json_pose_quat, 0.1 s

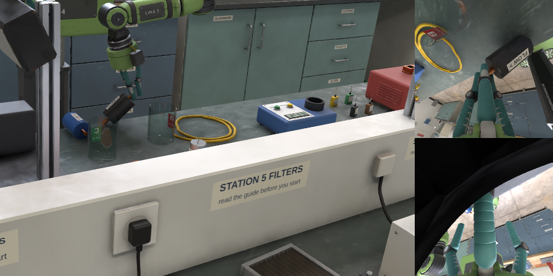R 488 -299 295, 0 0 -100, 0 -100 0, 102. L 395 74 82, 8 30 -95, -22 -92 -31, 14. Camera 1857 -744 709, -73 55 -41, 56 82 10
{"right": {"position": [0.488, -0.299, 0.295], "rotation": [0.000, 1.000, 0.000, 0.000], "gripper": 0.102}, "left": {"position": [0.395, 0.074, 0.082], "rotation": [0.156, -0.981, 0.118, -0.020], "gripper": 0.014}}

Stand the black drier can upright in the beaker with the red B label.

{"left": {"position": [0.399, 0.074, 0.146], "rotation": [0.249, -0.961, 0.116, -0.032], "gripper": 0.000}}
